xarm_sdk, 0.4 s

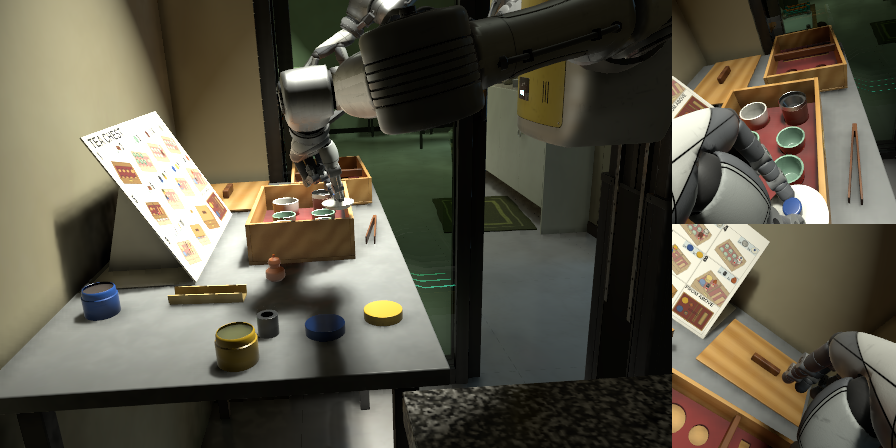R 487 -492 284, 0 0 -100, 100 0 0, 104, tips 9 -10 133, 25 112 135, 7 113 135, -11 113 131. L 490 5 128, -32 -13 -94, -40 92 1, 5, tips 16 -35 134, 17 -64 135, 7 -48 71, -11 -45 63. Base. Camera 489 986 372, 0 -95 -30, -100 1 -5
right.set_servo_cartesian([486.8, -491.6, 284.1, -179.8, 0.0, 90.0])
right.set_gripper_position(850)
right.move_thumb(8.8, -10.0, 133.1)
right.move_index(24.9, 112.3, 134.9)
right.move_middle(6.5, 112.7, 135.3)
right.move_ring(-11.4, 113.1, 131.3)
left.set_servo_cartesian([490.1, 4.9, 127.8, 179.4, -20.3, -156.1])
left.set_gripper_position(39)
left.move_thumb(16.0, -34.9, 133.8)
left.move_index(17.1, -64.2, 135.3)
left.move_middle(7.3, -47.6, 71.4)
left.move_ring(-10.7, -45.3, 63.2)
base.move(0.0, 0.0, 0.0)

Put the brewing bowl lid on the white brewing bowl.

right.set_servo_cartesian([486.8, -491.8, 283.9, -179.8, -0.1, 90.0])
right.move_thumb(8.8, -9.9, 133.1)
right.move_index(24.9, 112.2, 134.9)
right.move_ring(-11.4, 113.0, 131.4)
left.set_servo_cartesian([537.6, -91.3, 120.2, 179.6, -20.0, -141.0])
left.set_gripper_position(0)
left.move_thumb(17.0, -45.1, 130.7)
left.move_index(18.1, -54.1, 132.3)
left.move_middle(7.3, -48.6, 68.2)
left.move_ring(-10.7, -46.3, 61.1)
